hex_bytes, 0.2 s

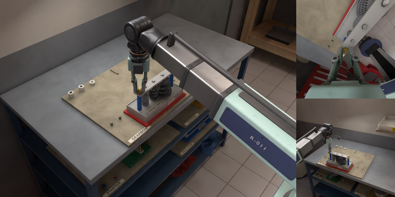R -24 662 815, 0 100 0, 100 0 -6, 16. Base. Camera 826, 1 66 75, 100 -1 0

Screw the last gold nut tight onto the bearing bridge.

8008008007FF801BDCEC8800800800
